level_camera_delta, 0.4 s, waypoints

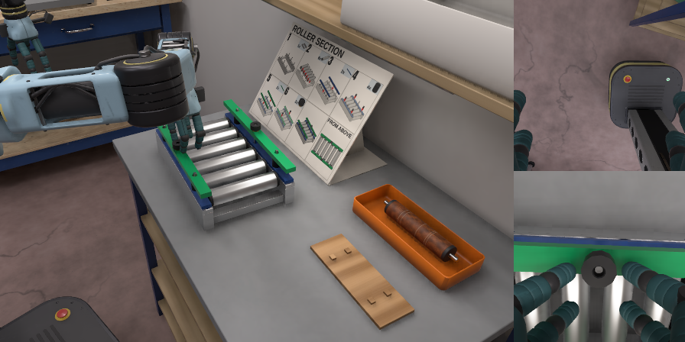R -163 559 883, 0 100 0, -49 0 87, 35, tips 18 -26 131, 19 26 131, -19 25 131, -19 -26 131. L -612 489 1149, 0 100 0, 71 0 -71, 112, tips 19 66 131, 19 -66 131, -19 -66 131, -19 66 131. Base. Camera 1482, 0 59 81, 100 0 0

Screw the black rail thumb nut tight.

R482500509500369500499t500500500i500500500m500500500r500500500 L500500500 B500500500
